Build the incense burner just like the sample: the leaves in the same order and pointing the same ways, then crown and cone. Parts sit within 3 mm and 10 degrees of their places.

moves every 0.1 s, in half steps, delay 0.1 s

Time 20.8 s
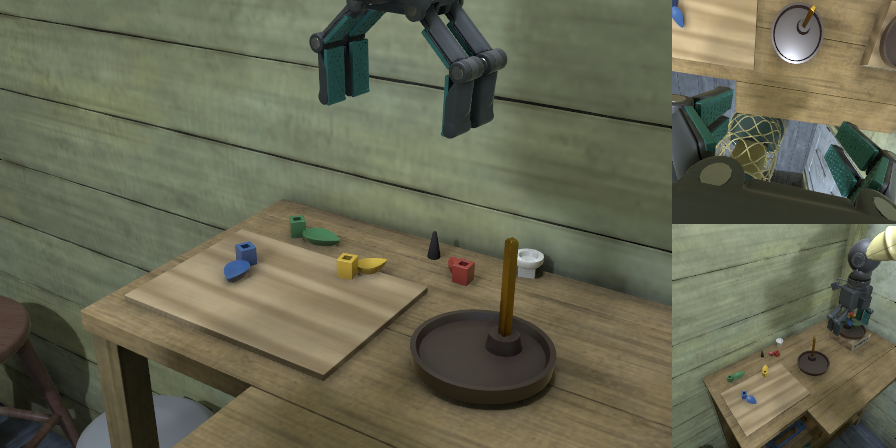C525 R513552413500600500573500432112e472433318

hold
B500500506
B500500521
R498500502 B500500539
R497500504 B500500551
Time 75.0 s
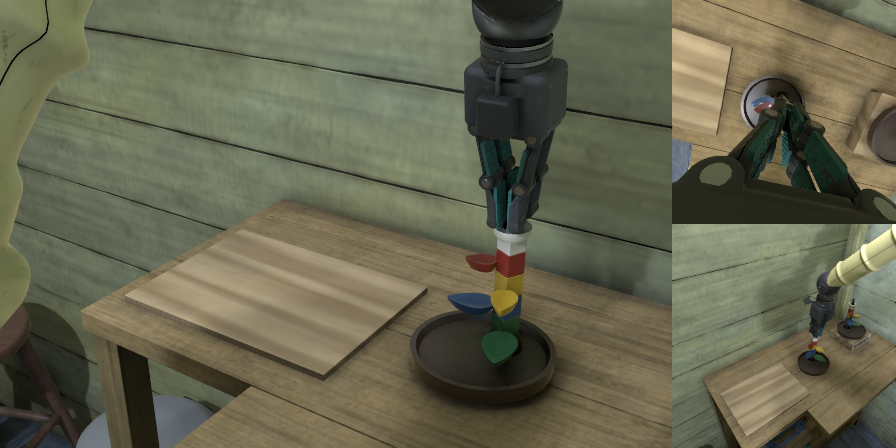C525 R543586442507599511582500443008e501450352

hold
hold
R500500500500500500540
R500500500500500500540
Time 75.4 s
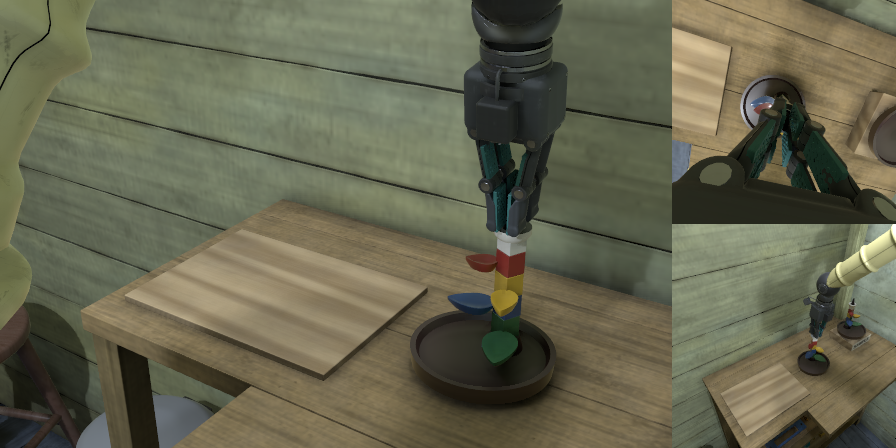C525 R543586442507599511582500443009e501451353

R500500500500500500536
hold
hold
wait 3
R498478500498500500500
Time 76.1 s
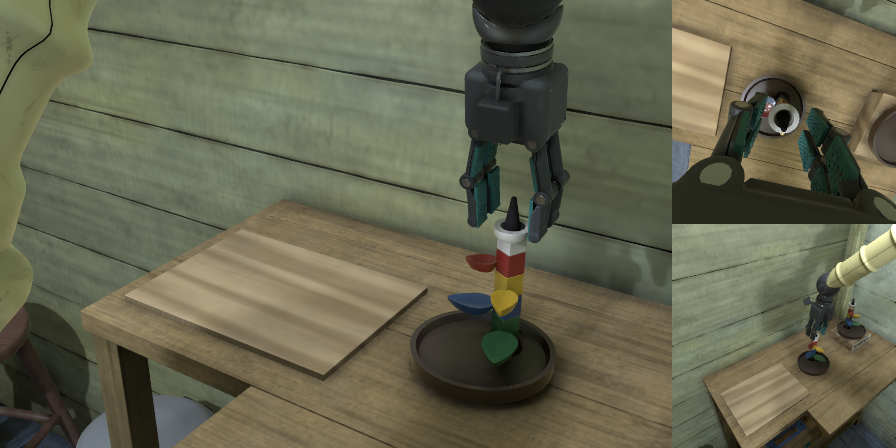C525 R543586442507599511582500443050e501451353

R496452499496500502500
R487428490493500505500
R475420477491500505500
R453436459491500505500e474468451
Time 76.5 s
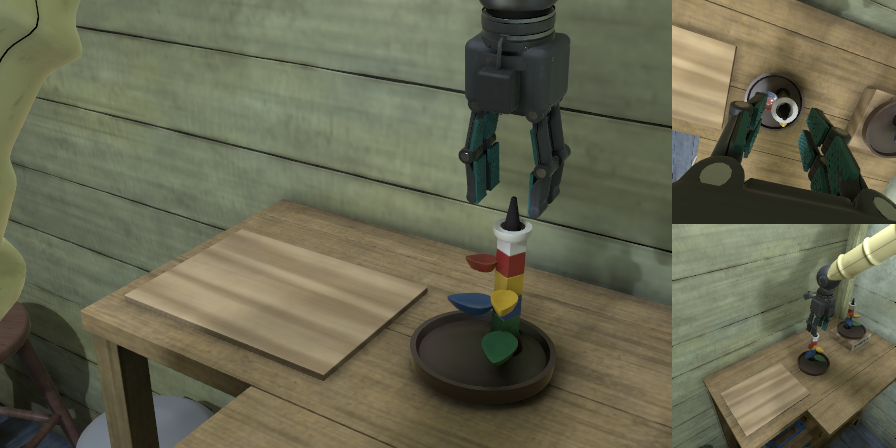C525 R542577441505600508582500443050e499448349

R435458446491500507500e472468449
R439476447491500507500e471474459
R455486463e478482472
R476494483496500502500
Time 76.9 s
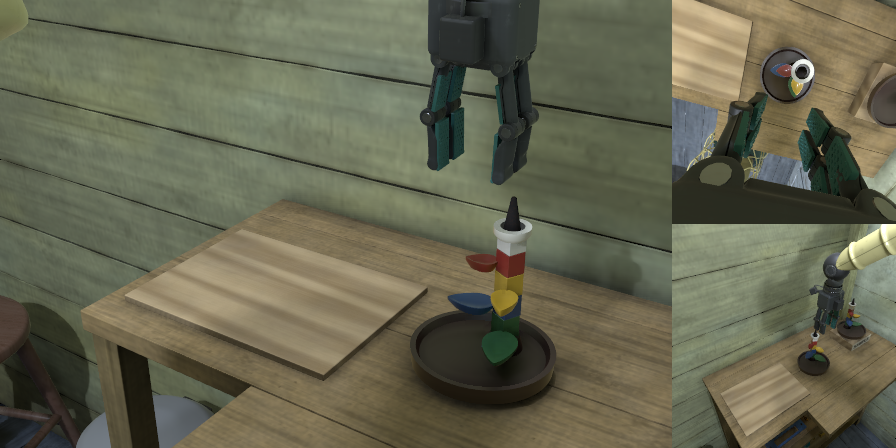C525 R530567432501600502582500443050e492441339

hold
hold
hold
R498500498
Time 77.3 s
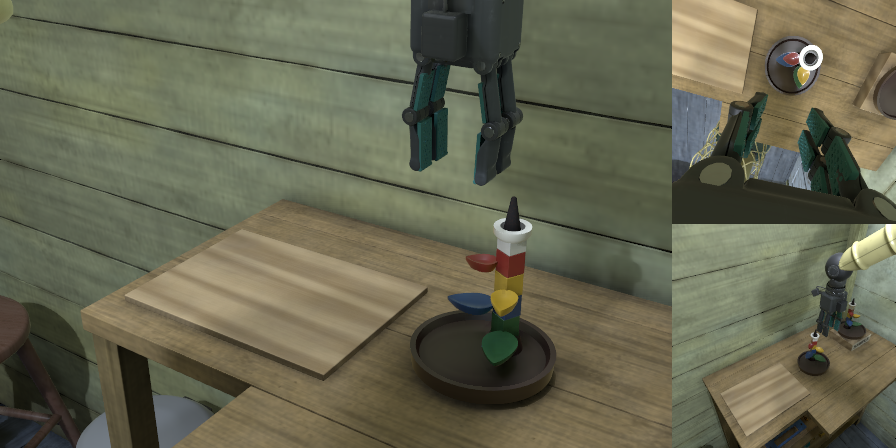C525 R527566429500600500582500443050e491440337

hold
R500500500
hold
hold
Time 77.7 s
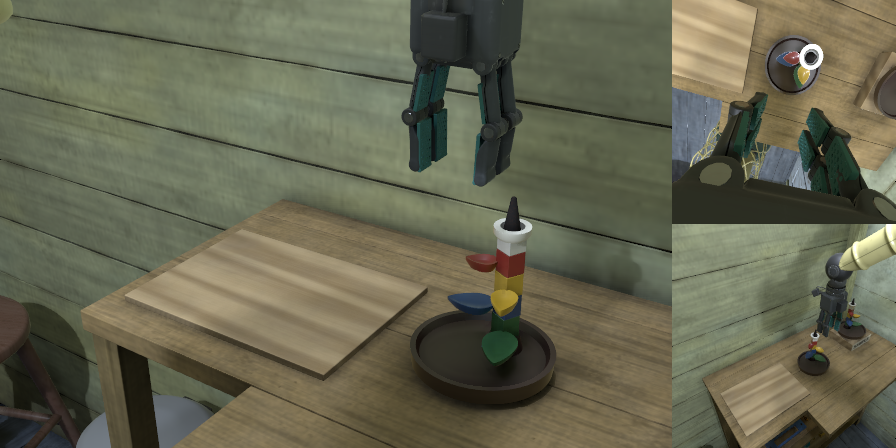C525 R527566429500600500582500443050e491440337

hold
hold
hold
hold
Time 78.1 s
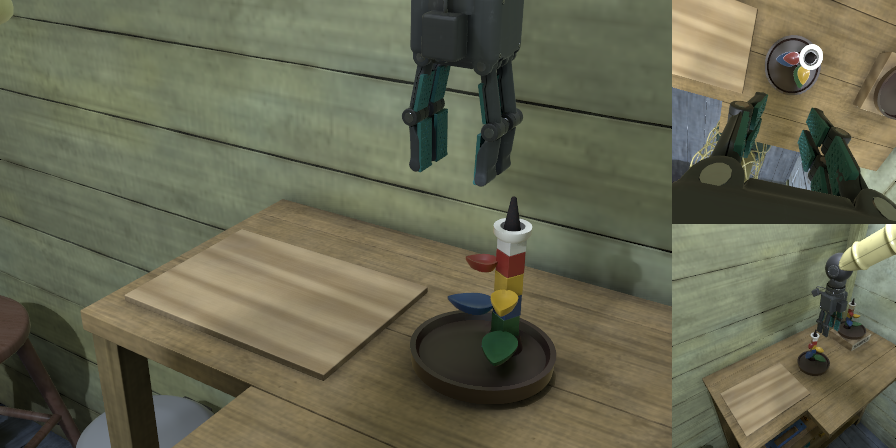C525 R527566429500600500582500443050e491440337

hold
hold
hold
hold
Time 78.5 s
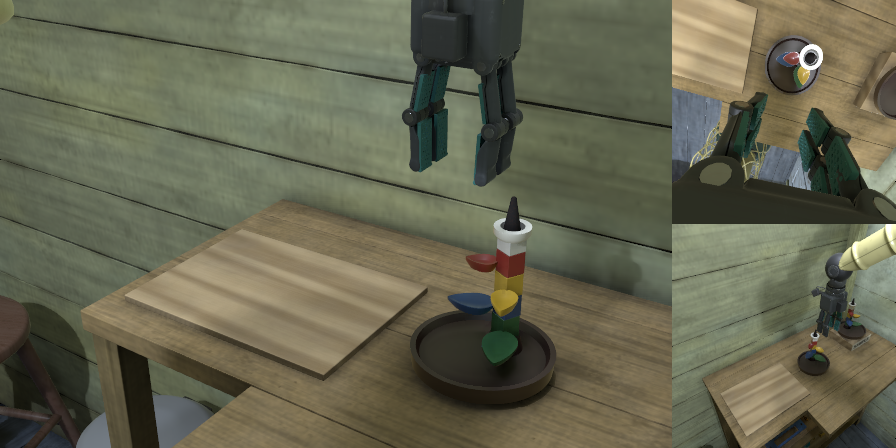C525 R527566429500600500582500443050e491440337

done
